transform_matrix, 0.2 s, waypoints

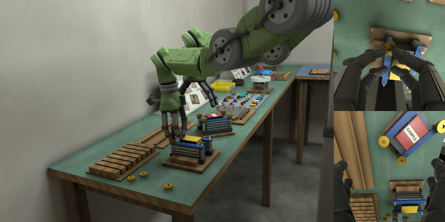R 416 -198 150, 0 0 -100, -100 0 0, 126, tips 18 -80 143, 18 80 143, -18 80 143, -18 -80 143. L 380 42 103, -10 -1 -100, 12 -99 0, 9, tips 19 11 147, 18 -14 147, -18 -10 147, -18 11 146. Base. Camera -89 858 464, 50 -82 -28, -86 -50 -7
right matrix: 0.003 -1.000 -0.003 0.416 -1.000 -0.003 -0.002 -0.198 0.002 0.003 -1.000 0.150; gripper: 0.126; thumb: 0.018 -0.080 0.143; index: 0.018 0.080 0.143; middle: -0.018 0.080 0.143; ring: -0.018 -0.080 0.143
left matrix: 0.988 0.117 -0.097 0.380 0.117 -0.993 -0.013 0.042 -0.098 0.001 -0.995 0.103; gripper: 0.009; thumb: 0.019 0.011 0.147; index: 0.018 -0.014 0.147; middle: -0.018 -0.010 0.147; ring: -0.018 0.011 0.146
base: 0.000 0.000 0.000

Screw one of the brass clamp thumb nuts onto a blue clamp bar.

right matrix: 0.012 -1.000 0.003 0.416 -1.000 -0.012 -0.001 -0.198 0.001 -0.003 -1.000 0.150; gripper: 0.125; index: 0.018 0.080 0.144; middle: -0.018 0.079 0.144; ring: -0.018 -0.079 0.144
left matrix: 0.995 -0.007 -0.098 0.380 -0.007 -1.000 0.003 0.044 -0.098 -0.003 -0.995 0.101; gripper: 0.007; thumb: 0.018 0.008 0.146; index: 0.018 -0.011 0.145; middle: -0.018 -0.003 0.145; ring: -0.018 0.003 0.145
